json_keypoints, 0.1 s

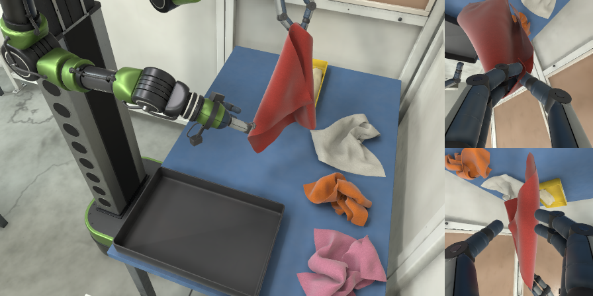R 495 -129 285, 43 66 -62, -87 47 -11, 42, tips 0 -30 145, 12 29 147, -12 29 147. L 566 73 436, 48 -33 -81, 80 54 26, 0, tips 0 5 146, 12 -4 146, -12 -5 148. Base. Camera 678 -722 892, -24 61 -75, 93 37 0
{"right": {"points": [443.0, -207.8, 359.2, 522.1, -144.0, 288.3, 467.7, -114.4, 281.5], "thumb": [0.0, -30.4, 145.2], "index": [11.5, 29.2, 146.6], "middle": [-11.5, 28.9, 146.5]}, "left": {"points": [507.8, 111.8, 533.4, 573.6, 77.9, 438.4, 557.6, 67.1, 433.3], "thumb": [0.0, 5.0, 146.2], "index": [11.5, -4.0, 146.2], "middle": [-11.5, -5.0, 147.9]}, "base": [0.0, 0.0, 0.000]}

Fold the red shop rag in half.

{"right": {"points": [430.3, -220.4, 351.6, 508.4, -153.6, 282.0, 454.0, -122.7, 279.0], "thumb": [0.0, -30.3, 145.2], "index": [11.5, 29.1, 146.7], "middle": [-11.5, 29.0, 146.5]}, "left": {"points": [509.8, 105.7, 547.4, 576.2, 71.6, 452.9, 560.1, 61.0, 447.5], "thumb": [0.0, -19.4, 131.2], "index": [11.5, 12.8, 137.8], "middle": [-11.5, 16.4, 136.2]}, "base": [-0.1, -0.1, 0.000]}
